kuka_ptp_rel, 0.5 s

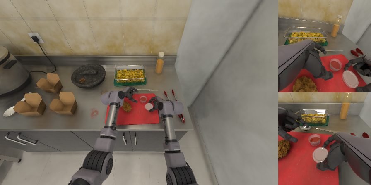R joints 32 -10 72 14 -64 20, 664 -82 21, 0 57 -82, 99 -10 -7, 37, tips 16 10 125, 23 79 126, 5 45 63, -12 43 56, -28 40 51. L joints 43 -11 57 26 -56 15, 719 23 66, 2 -70 -71, -100 -3 0, 46, tips 15 -5 124, 24 -87 126, 5 -44 74, -11 -40 66, -27 -38 59. Torso joints 460. Base. Head 0 52. Camera 236 0 717, 62 0 -78, 0 -100 0

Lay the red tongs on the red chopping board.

R: PTP_REL {A1 -0.09, A2 3.56, A3 10.33, A4 0.67, A5 -9.69, A6 4.39}
R: GRIP(50.1)
R: SET_thumb({thumb_x -0.3, thumb_y -8.1, thumb_z 0.0})
R: SET_index({index_x 1.4, index_y 9.8, index_z 0.0})
R: SET_middle({middle_x 0.0, middle_y -0.4, middle_z 7.0})
R: SET_ring({ring_x 0.0, ring_y -3.4, ring_z 7.7})
R: SET_little({little_x 0.9, little_y -2.4, little_z 6.7})
L: PTP_REL {A1 -10.29, A2 2.68, A3 23.33, A4 -8.36, A5 -9.76, A6 12.09}
L: GRIP(45.7)
